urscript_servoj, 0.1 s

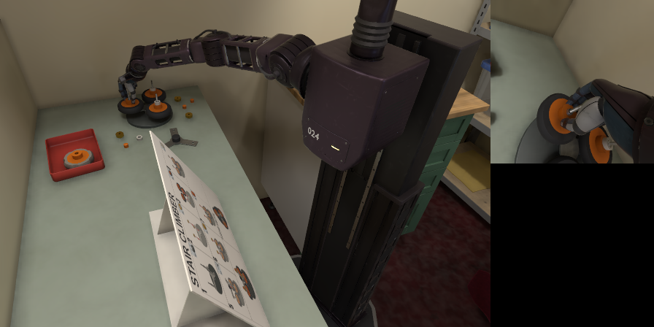R joints -18 76 12 47 59 -47 45, 266 -758 80, 0 1 -100, 21 -98 -1, 21, tips 12 22 104, 19 56 105, 5 55 105, -8 36 47, -18 35 43. Torso joints 707. Base. Camera 629 372 746, -47 -60 -65, -80 61 2
servoj([-0.3096, 1.3269, 0.2108, 0.8284, 1.0212, -0.8214, 0.7831])
rq_move(190)
set_thumb([0.012, 0.022, 0.104])
set_index([0.019, 0.056, 0.105])
set_middle([0.005, 0.055, 0.105])
set_ring([-0.008, 0.036, 0.047])
set_little([-0.018, 0.035, 0.043])
set_torso([0.707])
set_base([0.000, 0.000, 0.0000])

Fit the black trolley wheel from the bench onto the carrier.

servoj([-0.2751, 1.3175, 0.1835, 0.8145, 1.0123, -0.8140, 0.7770])
rq_move(238)
set_thumb([0.014, 0.045, 0.096])
set_index([0.018, 0.042, 0.100])
set_middle([0.005, 0.046, 0.101])
set_ring([-0.009, 0.035, 0.047])
set_base([0.000, 0.000, 0.0005])
